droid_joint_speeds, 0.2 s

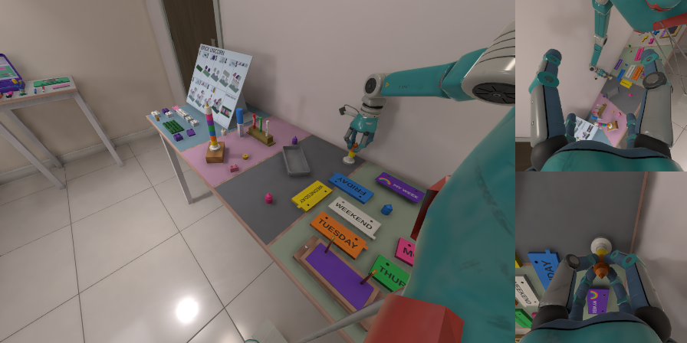R joints 12 54 -5 43 -121 70 -76, 317 -697 72, 1 0 -100, -73 -68 -1, 16, tips 0 -13 123, 14 0 123, 0 17 123, -16 0 123. L joints 54 27 -17 93 -62 88 -144, 402 46 558, -41 -87 -28, -88 46 -12, 126, tips 0 73 123, 73 0 123, 0 -73 123, -73 0 123. Torso joints 634. Base. Head -42 42. Camera 138 -56 455, 55 -50 -67, -67 -74 0

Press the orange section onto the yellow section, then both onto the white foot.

[0.06, -0.03, -0.02, -0.12, -0.01, -0.04, -0.06, 0.99, 0.000, 0.000, 0.000, 0.000, 0.000, 0.000, 0.000, 0.000, 0.000, 0.000, 0.000, 0.000, 0.00, 0.00, 0.00, -0.01, 0.00, 0.00, 0.00, 0.00, 0.000, 0.000, 0.000, 0.000, 0.000, 0.000, 0.000, 0.000, 0.000, 0.000, 0.000, 0.000, 0.000, 0.000, 0.000, 0.00, 0.00, 0.00]
